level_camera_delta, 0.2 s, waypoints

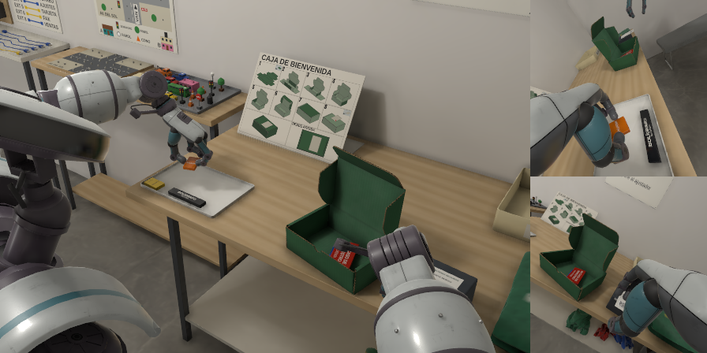R 248 733 806, 1 97 25, 53 -21 82, 49, tips 21 23 153, 29 93 155, 5 93 155. L -226 800 1377, 1 100 0, -95 1 31, 17, tips 25 -33 133, 26 -83 135, 9 -56 78. Base. Camera 898, -1 52 85, 100 1 0

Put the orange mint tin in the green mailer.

R500500500500500500499t500500500i500500500m500500500 L542496460500502499485t501494498i501506498m500500500 B500500500
